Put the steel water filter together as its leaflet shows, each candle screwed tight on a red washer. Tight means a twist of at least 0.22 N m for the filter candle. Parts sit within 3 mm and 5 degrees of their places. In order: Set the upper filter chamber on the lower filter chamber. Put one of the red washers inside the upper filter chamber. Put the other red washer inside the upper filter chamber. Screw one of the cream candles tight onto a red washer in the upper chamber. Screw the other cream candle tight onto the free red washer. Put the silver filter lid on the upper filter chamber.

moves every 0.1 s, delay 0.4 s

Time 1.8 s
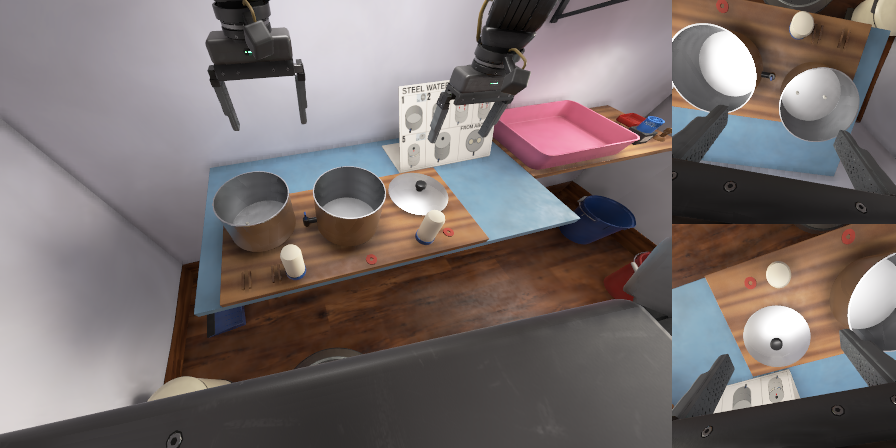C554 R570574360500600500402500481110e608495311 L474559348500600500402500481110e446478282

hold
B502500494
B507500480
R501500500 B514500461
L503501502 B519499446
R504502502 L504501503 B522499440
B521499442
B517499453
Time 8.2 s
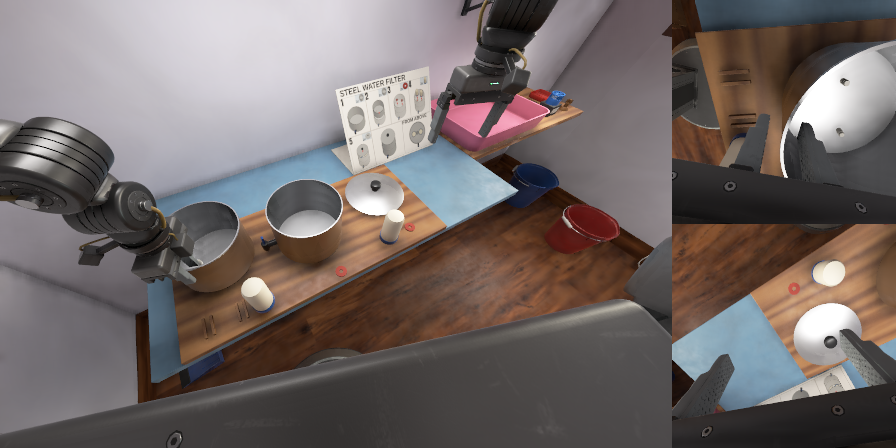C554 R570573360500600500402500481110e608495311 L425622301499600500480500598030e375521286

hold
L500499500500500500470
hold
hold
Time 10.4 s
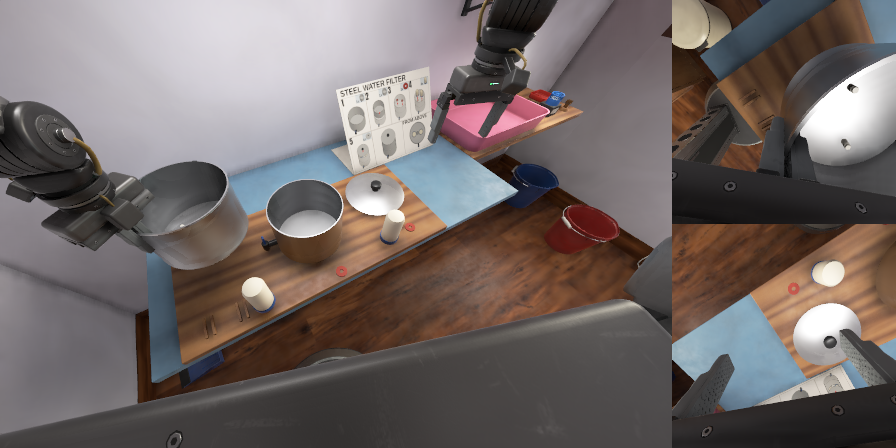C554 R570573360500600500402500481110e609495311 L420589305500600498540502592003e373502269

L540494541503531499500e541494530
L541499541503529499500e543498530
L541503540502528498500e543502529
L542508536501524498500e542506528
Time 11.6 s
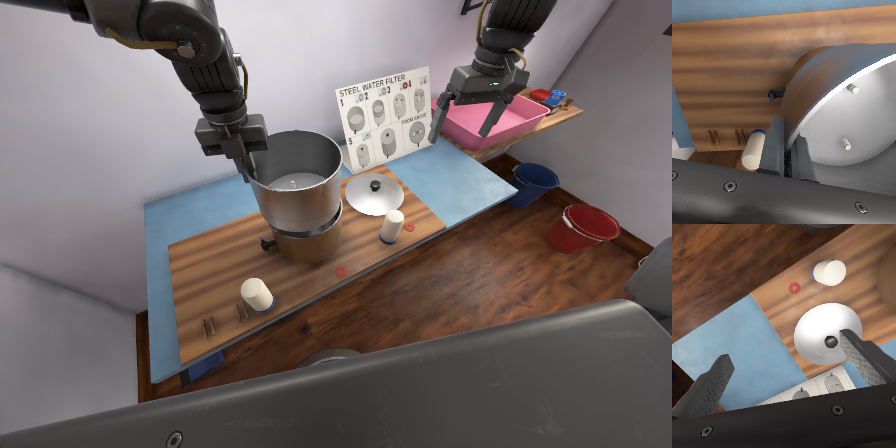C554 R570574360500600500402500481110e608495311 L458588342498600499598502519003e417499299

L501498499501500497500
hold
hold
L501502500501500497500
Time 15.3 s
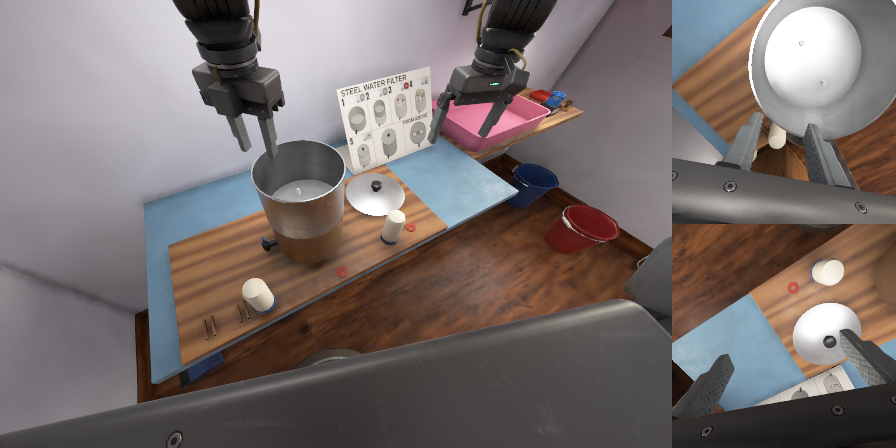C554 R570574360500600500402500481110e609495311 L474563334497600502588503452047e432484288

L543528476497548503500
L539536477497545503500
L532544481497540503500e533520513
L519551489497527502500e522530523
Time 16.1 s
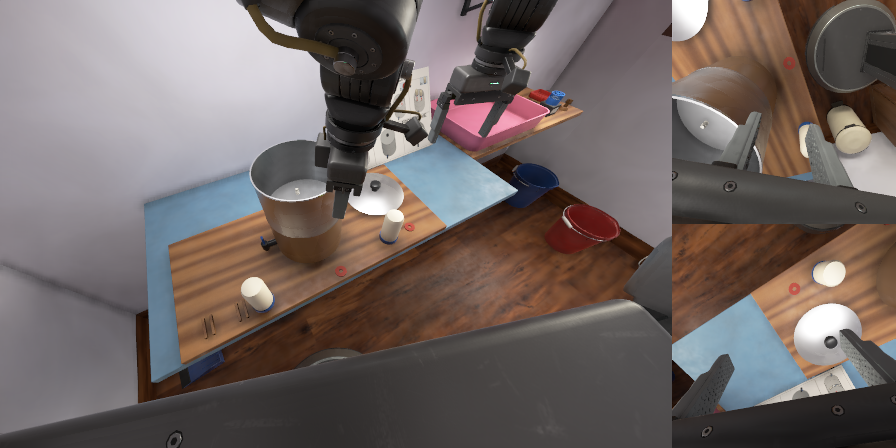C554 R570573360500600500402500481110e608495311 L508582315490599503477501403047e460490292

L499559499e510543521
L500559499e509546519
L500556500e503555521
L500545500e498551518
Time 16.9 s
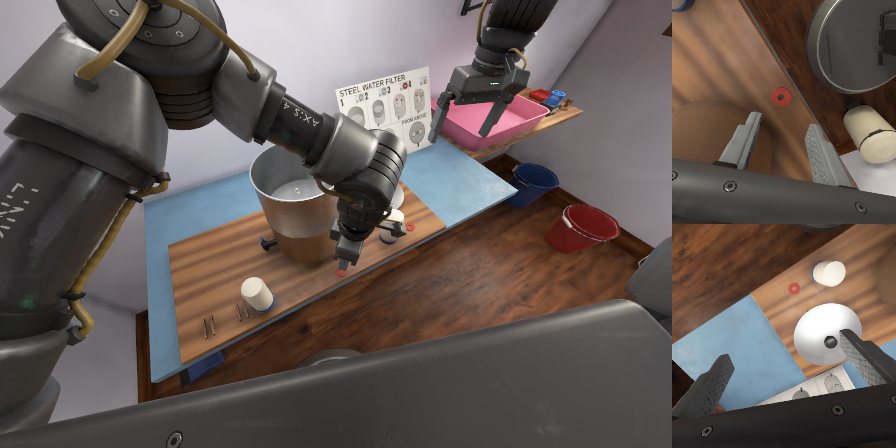C554 R570574360500600500402500481110e608495311 L510630314490599503471500404047e466528312

hold
hold
hold
L498506502e494510504
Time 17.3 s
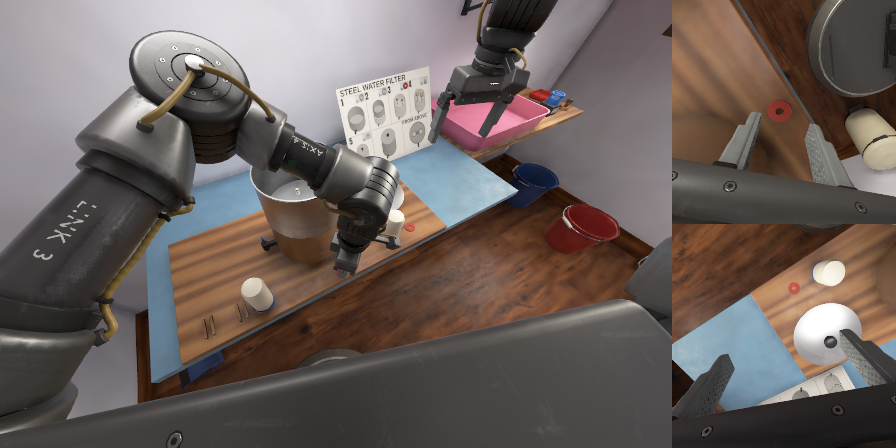C554 R570574360500600500402500481110e608495311 L510636314490599503471500404047e466533313

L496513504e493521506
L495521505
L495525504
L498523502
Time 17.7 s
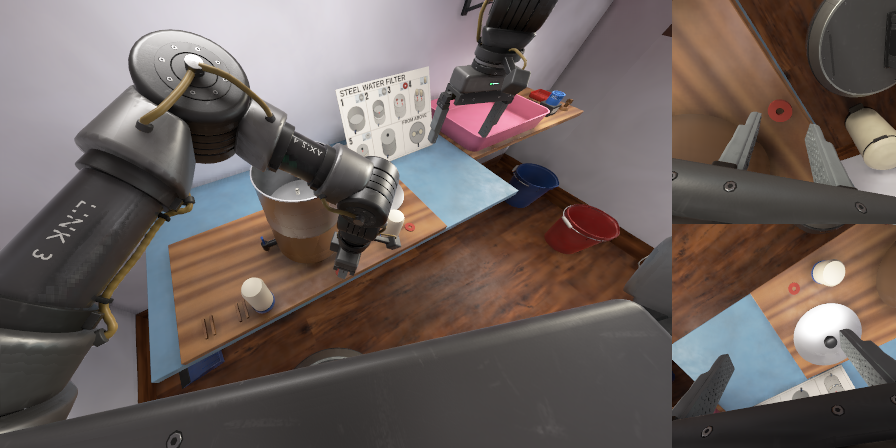C554 R570574360500600500402500481110e608495311 L510636314490599504471500404047e465534313

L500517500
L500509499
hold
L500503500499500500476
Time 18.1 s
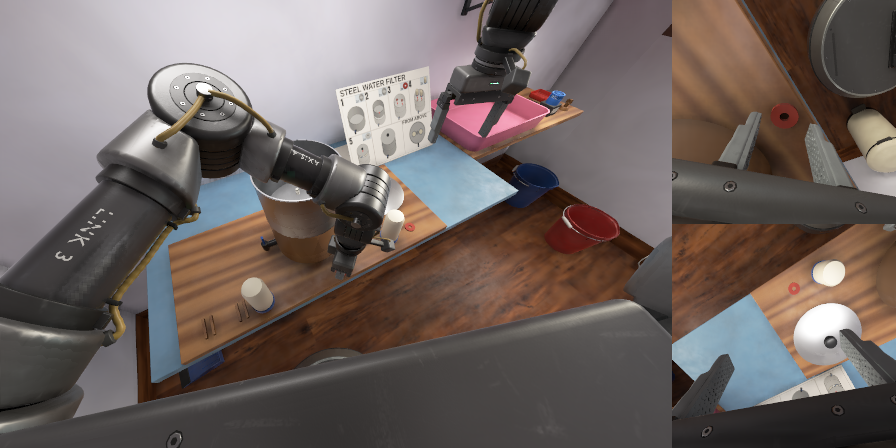C554 R570574360500600500402500481110e608495311 L508645316490599503471500404047e464543315

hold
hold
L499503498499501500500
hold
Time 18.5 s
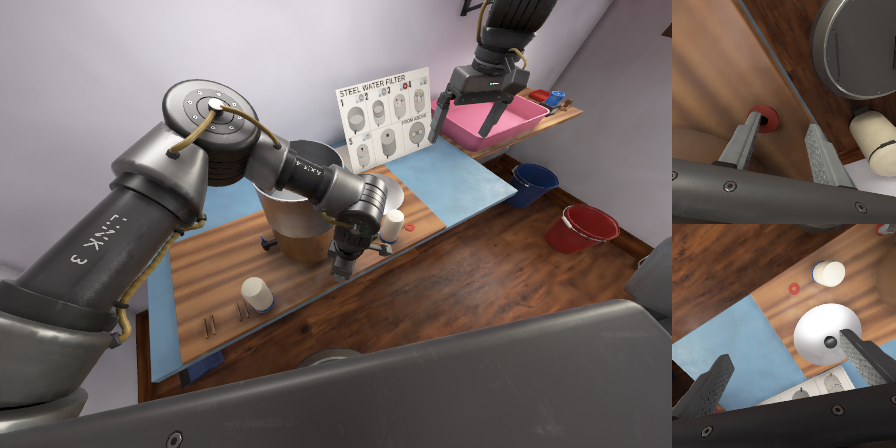C554 R570573360500600500402500481110e608495311 L508648316490599504471501404047e465545315

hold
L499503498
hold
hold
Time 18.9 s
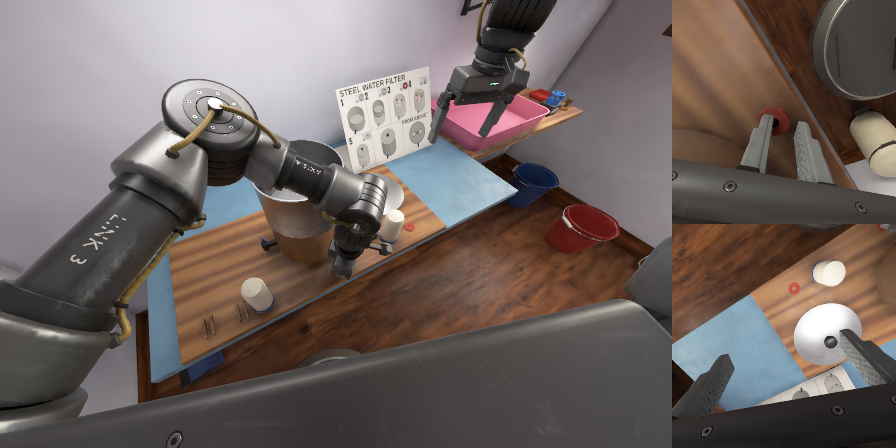C554 R570574360500600500402500481110e608495311 L508648316490599504471501404024e464544315

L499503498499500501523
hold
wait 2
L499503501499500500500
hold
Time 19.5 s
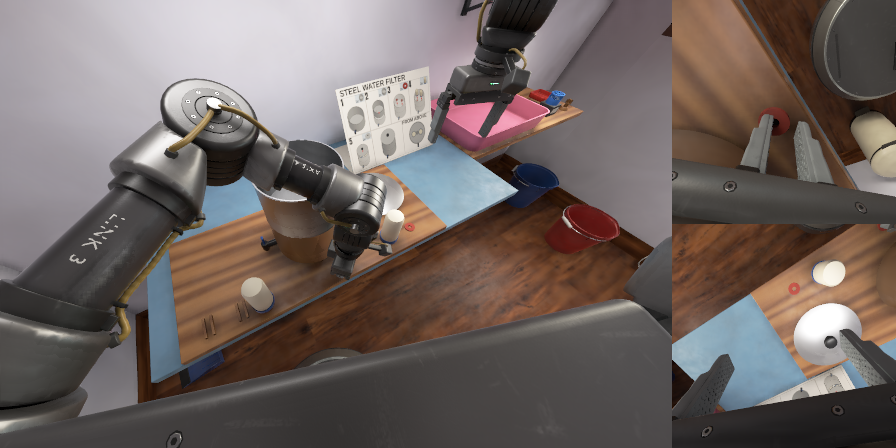C554 R570573360500600500402500481110e608495311 L508648316490599504471501404024e464544315

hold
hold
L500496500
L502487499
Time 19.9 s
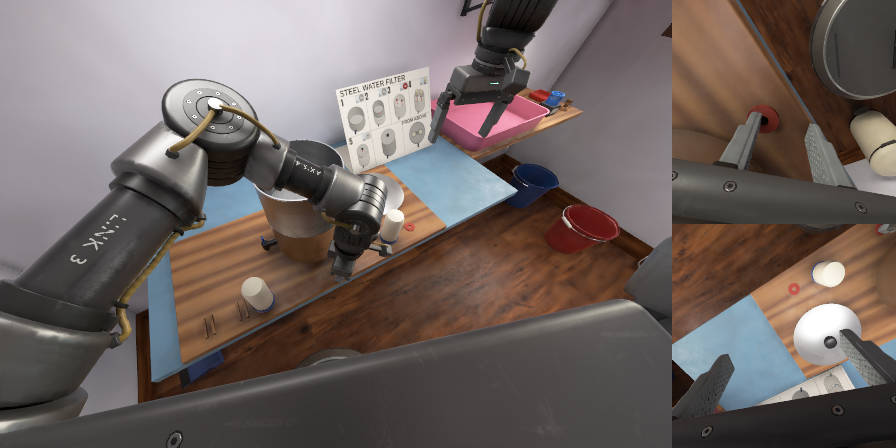C554 R570573360500600500402500481110e608495311 L508648316490599504470501404046e464544315

L504473498
L505466497
L504476497
L503492497
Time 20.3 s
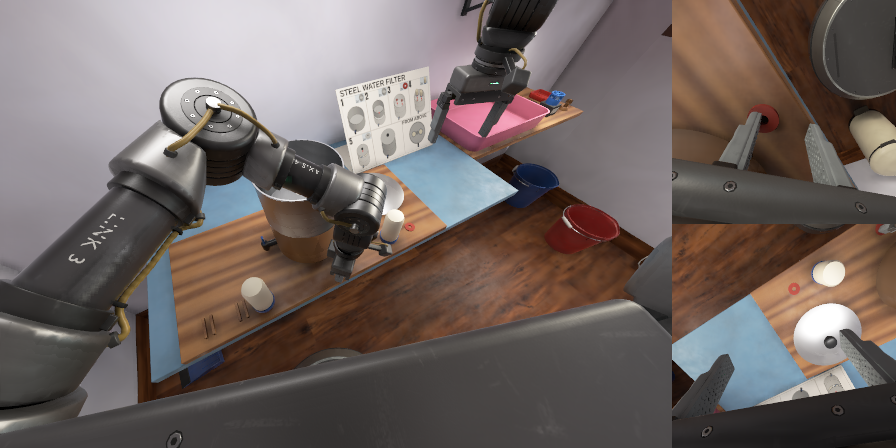C554 R570573360500600500402500481110e608495311 L508646315490599504470501404047e464543315

L502501499
L501502500
hold
hold
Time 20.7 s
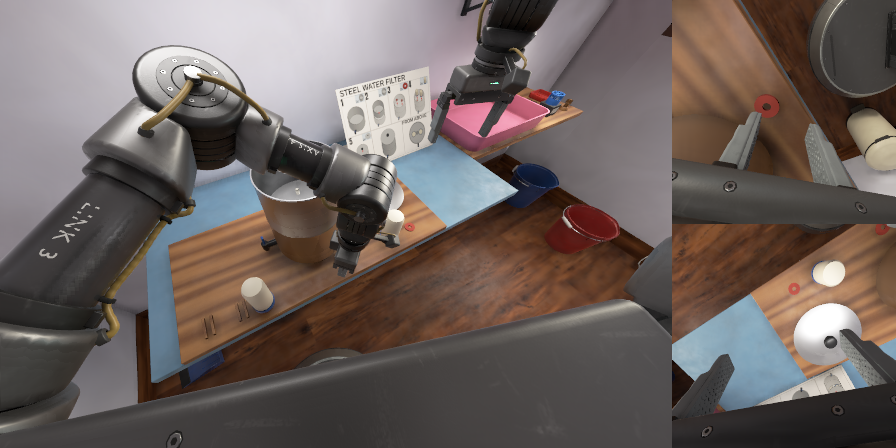C554 R570573360500600500402500481110e608495311 L510637315490599504471500404047e464536314

hold
L499505507
L499512513
L499520516500499500500
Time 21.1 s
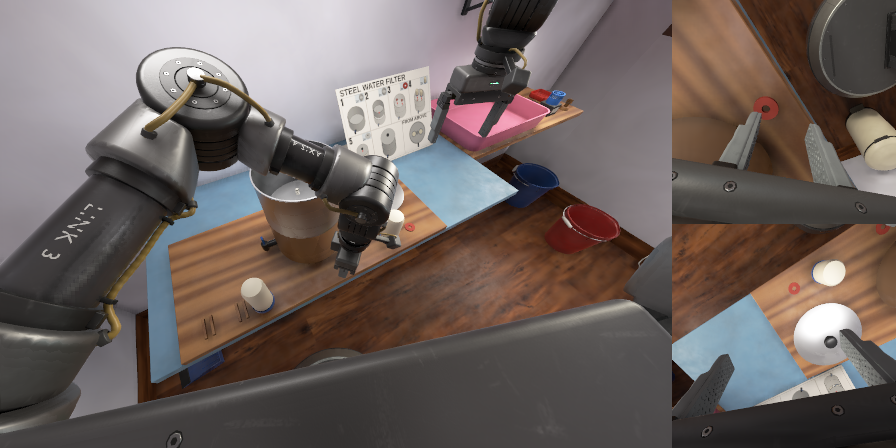C554 R570573360500600500402500481110e608495311 L510637314490599503471500404047e465537314

L499524514
L499523508e501521502
L500518503500500500500e498522503
L500510500e497518502
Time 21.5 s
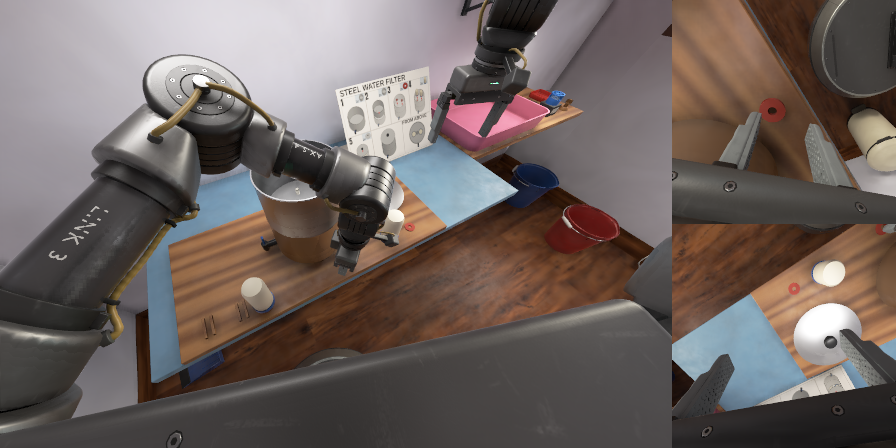C554 R570573360500600500402500481110e608495311 L510641318490599503471500404047e465540314

Le498508501
hold
L499502500500500500476
hold
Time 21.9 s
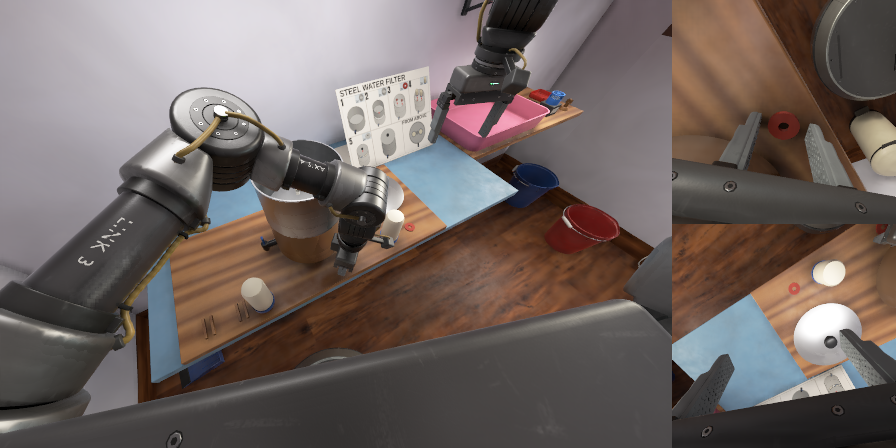C554 R570574360500600500402500481110e608495311 L510649321490599503471500404046e465548315

hold
hold
hold
hold
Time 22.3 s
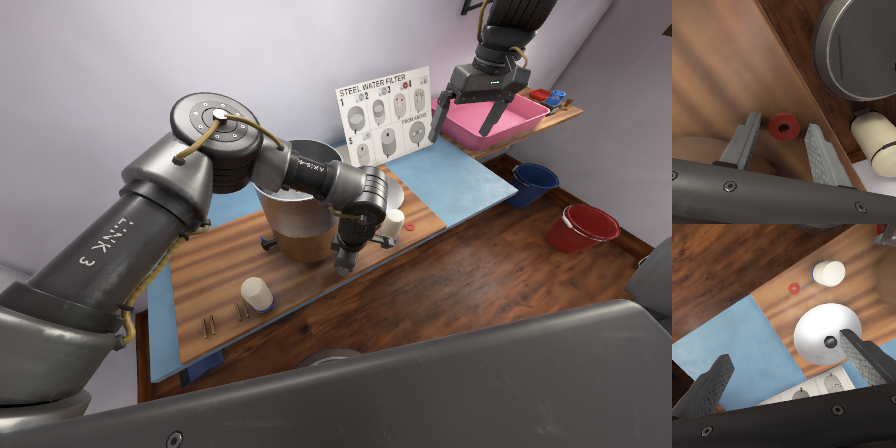C554 R570573360500600500402500481110e608495311 L510648321490599503471500404037e464548316

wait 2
L501492499
L502480498
L504462497
L504449496
L503441496e498451492
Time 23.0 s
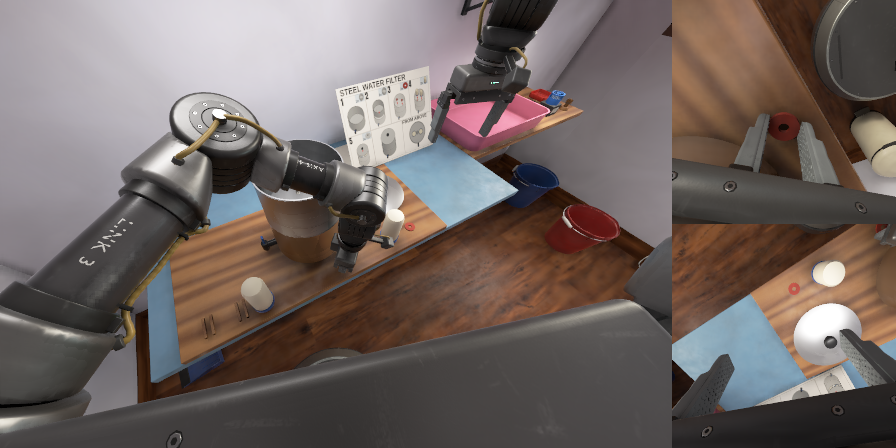C554 R570573360500600500402500481110e608495311 L510648321490599503471500404031e464548316

L501440498e499446488
L500440500e497447486
L499441500e496447482
L498441501e495449479
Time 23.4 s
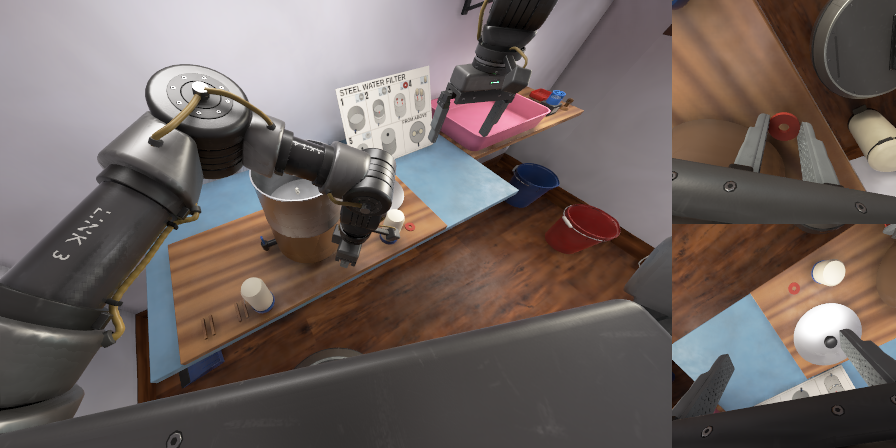C554 R570573360500600500402500481110e608495311 L511632319490599503471500404031e463533314

L498440502
L497440502499501500500e495456476
L495442504499504500500e496456472
L489446512500515500500e491459473
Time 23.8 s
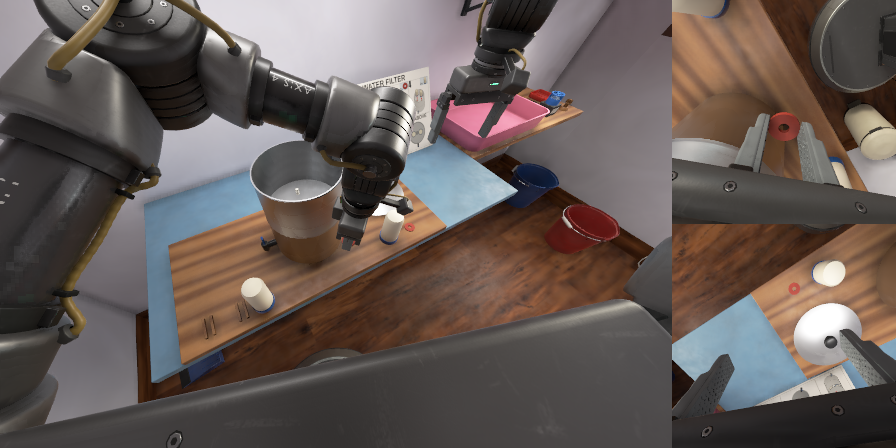C554 R570574360500600500402500481110e608495311 L511608319490599503471500404031e462512307

L481453521500527500500e485467477
L472466531500536499500e480476484
L465480539500539500500
L461494544500539500500
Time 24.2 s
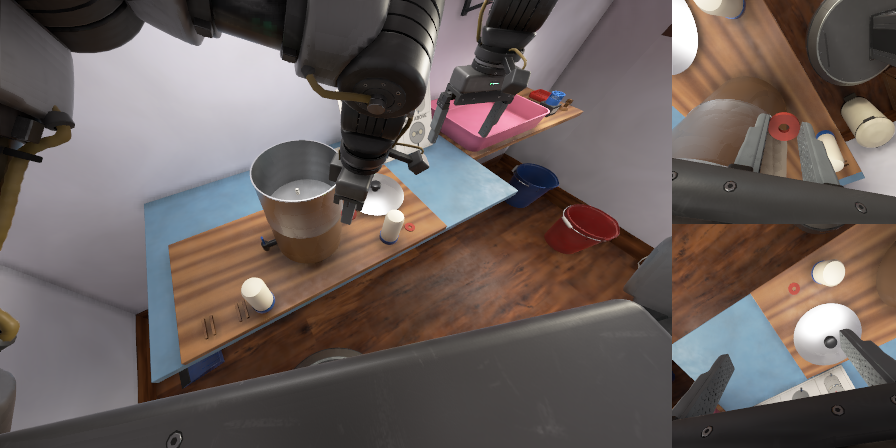C554 R570574360500600500402500481110e608495311 L510584321490599503467500406031e459494296

L461506544501535501500
L462518542501523500500
L465526538
L470536533501502500500
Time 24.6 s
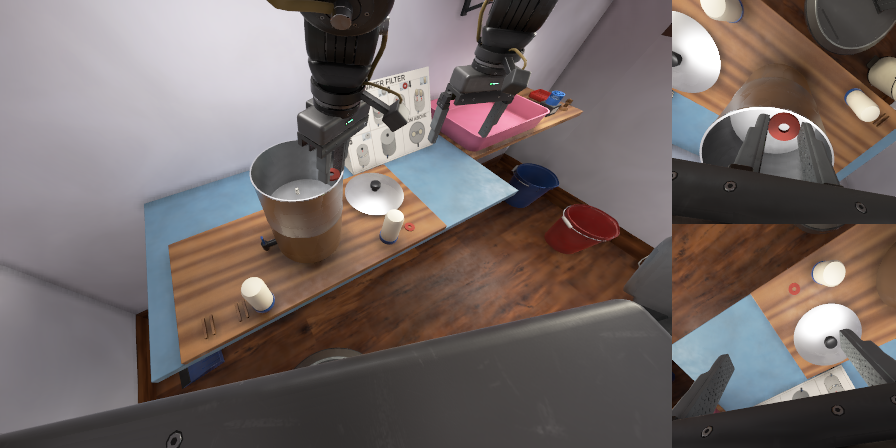C554 R570573360500600500402500481110e608495311 L498572334493600507426500433031e451487292

L476541526
L485538515
L494528507
L498515501
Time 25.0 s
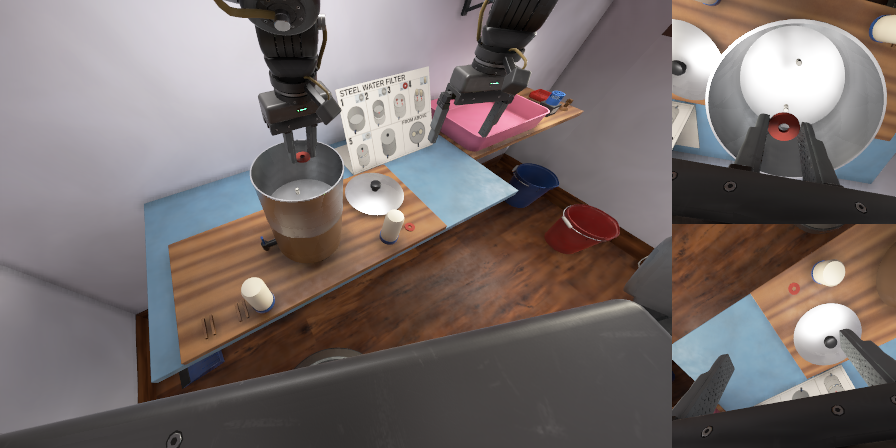C554 R570573360500600500402500481110e608495311 L483579350496600509411500454031e444494298

L500505499
hold
hold
hold
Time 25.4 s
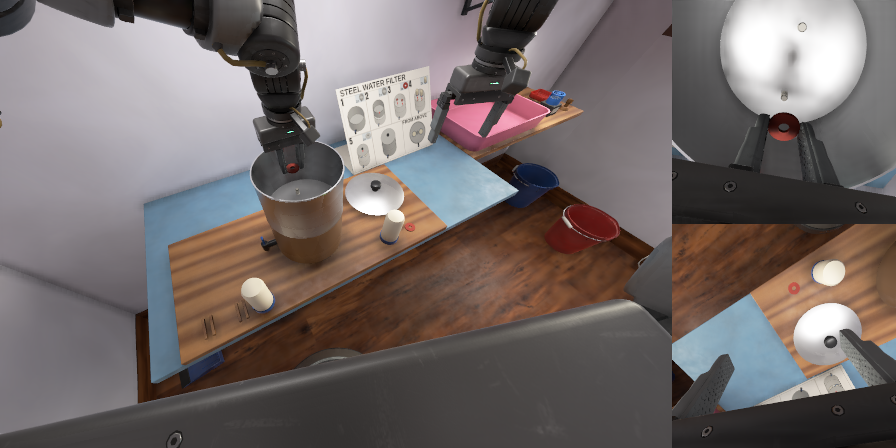C554 R570573360500600500402500481110e608495311 L478593356496599510411500455031e442501303

L501508500
L501516501499500500500
L501525501
L501529501
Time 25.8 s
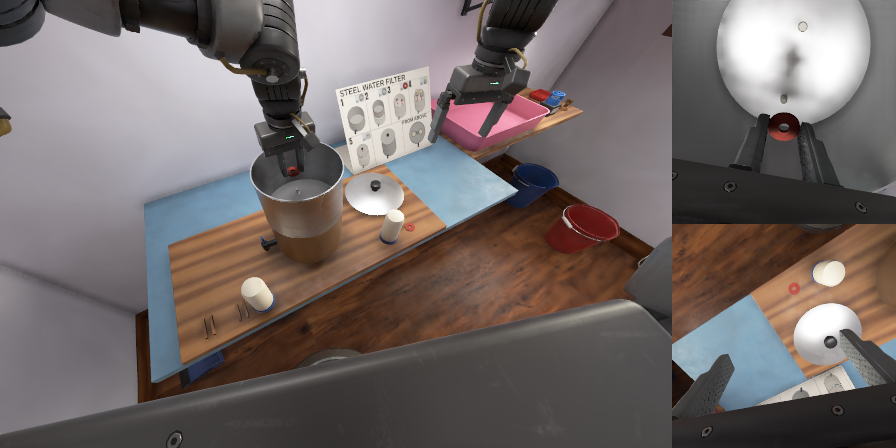C554 R570573360500600500402500481110e608495311 L478594356496599510411501455031e441501303

L500528500
L500522500
L500514500
L500510499
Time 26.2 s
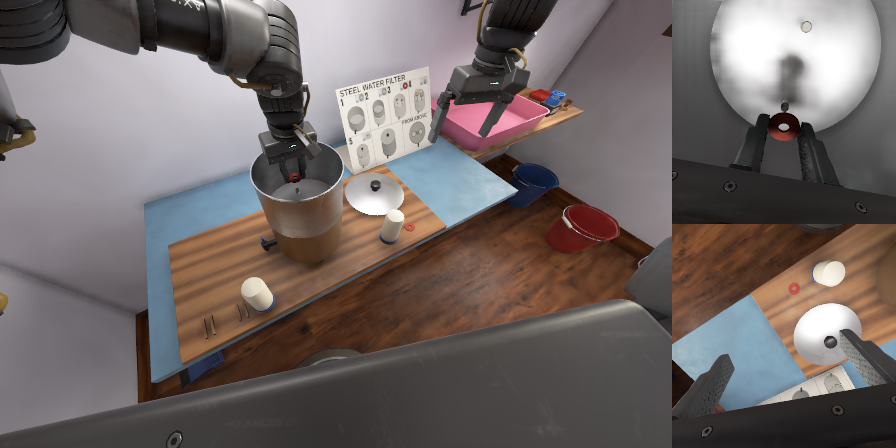C554 R570573360500600500402500481110e608495311 L478602356496600509411500455031e442506307

L500505500
hold
hold
hold
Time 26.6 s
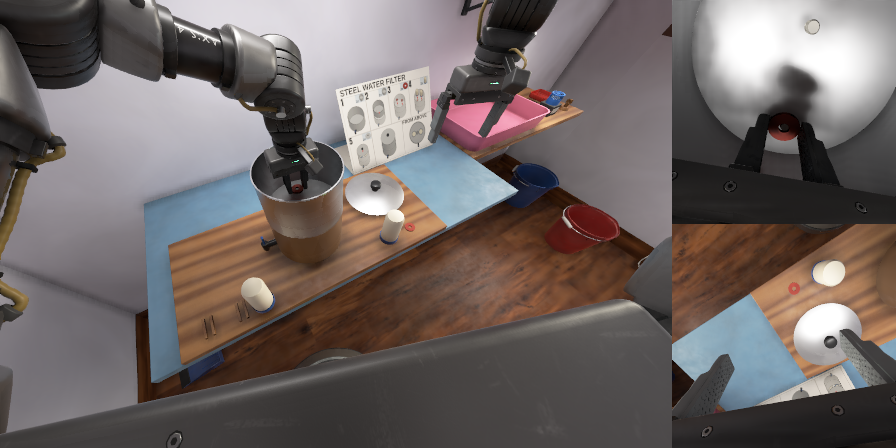C554 R570573360500600500402500481110e608495311 L478609356496600509411500455031e442511309

L499490499
L499480499
L499465499
L500457499
L500466499
